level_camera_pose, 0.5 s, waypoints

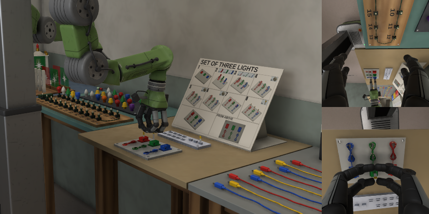R -37 434 1576, -14 99 -1, -60 -8 79, 0, tips 18 -8 130, 18 6 130, -18 9 132, -18 -9 131. L -264 289 1929, 21 93 -31, 82 1 57, 126, tips 18 74 147, 18 -74 147, -18 -74 147, -18 74 147. Base. Camera 489, 0 21 98, 100 0 0
R491609644486599499440492579000t500500500i500500500m500500500r500500500 L434572732521593469582501557126t500500500i500500500m500500500r500500500 B500500500

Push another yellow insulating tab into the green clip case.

R491609644484599494441496581000t500501500i500499499m500495497r500504498 L434572732521593469582500557126
